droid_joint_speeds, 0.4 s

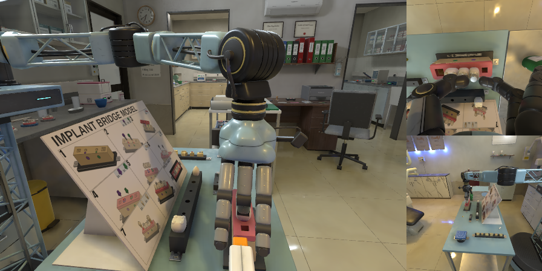R joints -25 87 -82 67 84 83 48, 905 -94 967, 0 0 -100, 2 -100 0, 18, tips 0 -22 157, 30 124 158, 0 19 160, -30 124 158. Torso joints 636. Camera 916 -481 1224, -23 93 -29, 97 23 -1

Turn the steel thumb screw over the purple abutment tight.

[0.01, -0.05, 0.08, -0.01, -0.07, -0.05, -1.41, 0.88, 0.000, 0.000, 0.000, 0.000, 0.000, 0.000, 0.000, 0.000, 0.000, 0.000, 0.000, 0.000, 0.001]
